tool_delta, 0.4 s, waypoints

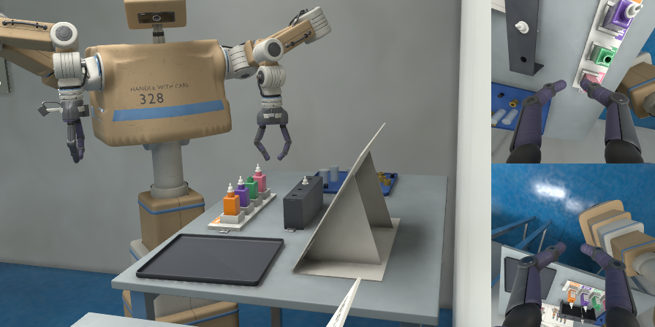R -457 286 1503, 0 100 0, -4 0 100, 23, tips 0 -20 146, 0 20 146. L 66 353 1701, -1 100 0, -100 -1 2, 21, tips 0 19 146, 0 -18 147. Base. Camera 1357, -1 21 98, 100 5 0

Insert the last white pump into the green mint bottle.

R500500500500500500499i500500500 L578424513501501444499i500500499
